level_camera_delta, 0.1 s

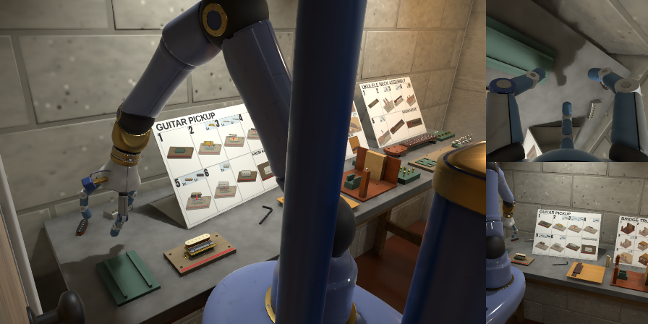R -299 426 682, -33 94 -4, -56 -16 82, 75, tips 0 -46 146, 39 22 147, -39 22 147. Base. Camera 529, 1 38 92, 100 -2 0

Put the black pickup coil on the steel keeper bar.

R460501548499545485509t500496500i504502500m496502500 B500500500
